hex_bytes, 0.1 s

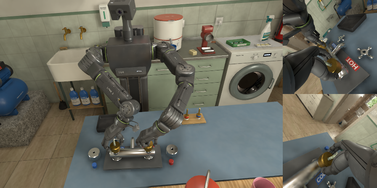R -158 639 515, 0 100 0, -92 0 -39, 48, tips 12 9 105, 20 70 105, 5 70 106, -9 34 56, -18 33 50. L -7 639 516, 0 100 0, 100 0 -7, 48, tips 13 -9 104, 20 -69 105, 5 -69 106, -8 -33 55, -18 -32 50. Base. Camera 735, -3 57 82, 100 6 0

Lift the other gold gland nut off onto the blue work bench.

8008008008008008006C87FA8148008007F18008007EC8008008008008008008008008008008008008006DE8007EE800800813800800813800800800800800800800800800800
